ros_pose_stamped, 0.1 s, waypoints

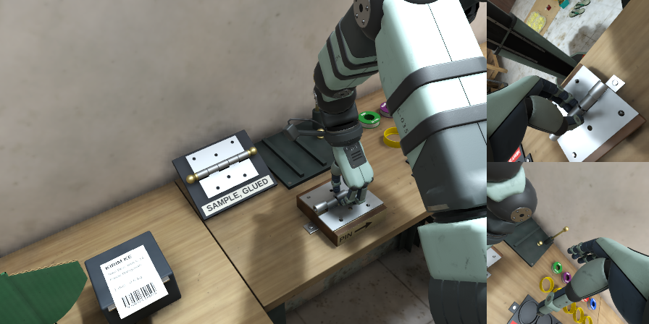R 449 -64 257, 0 0 -100, 100 0 0, 81, tips 13 -10 103, 18 89 104, 3 90 105, -11 90 102. L 436 79 52, 26 1 -96, 96 0 26, 13, tips 12 -25 104, 19 -51 106, 4 -51 105, -8 -37 47. Base. Camera -7 477 646, 69 -32 -65, -50 -86 -10
right_pose: {position: {x: 0.4495, y: -0.0636, z: 0.2573}, orientation: {x: -0.707, y: -0.707, z: 0.001, w: 0.001}}
right_gripper: {position: 0.0806}
right_thumb: {thumb_x: 0.0125, thumb_y: -0.0103, thumb_z: 0.1033}
right_index: {index_x: 0.0178, index_y: 0.0890, index_z: 0.1043}
right_middle: {middle_x: 0.0033, middle_y: 0.0896, middle_z: 0.1053}
right_ring: {ring_x: -0.0105, ring_y: 0.0899, ring_z: 0.1022}
left_pose: {position: {x: 0.4360, y: 0.0793, z: 0.0520}, orientation: {x: 0.701, y: 0.700, z: 0.097, w: 0.092}}
left_gripper: {position: 0.0128}
left_thumb: {thumb_x: 0.0122, thumb_y: -0.0253, thumb_z: 0.1044}
left_index: {index_x: 0.0187, index_y: -0.0507, index_z: 0.1058}
left_middle: {middle_x: 0.0044, middle_y: -0.0507, middle_z: 0.1052}
left_ring: {ring_x: -0.0084, ring_y: -0.0365, ring_z: 0.0466}
base: {forward: 0.0000, left: 0.0000, turn_left: 0.000}

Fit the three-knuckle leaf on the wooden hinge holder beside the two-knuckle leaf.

right_pose: {position: {x: 0.4496, y: -0.0630, z: 0.2573}, orientation: {x: -0.707, y: -0.707, z: 0.000, w: 0.000}}
left_pose: {position: {x: 0.4360, y: 0.0796, z: 0.0562}, orientation: {x: 0.700, y: 0.702, z: 0.096, w: 0.092}}
left_gripper: {position: 0.0115}
left_thumb: {thumb_x: 0.0122, thumb_y: -0.0263, thumb_z: 0.1040}
left_index: {index_x: 0.0185, index_y: -0.0503, index_z: 0.1055}
left_middle: {middle_x: 0.0051, middle_y: -0.0506, middle_z: 0.1049}
left_ring: {ring_x: -0.0084, ring_y: -0.0366, ring_z: 0.0467}
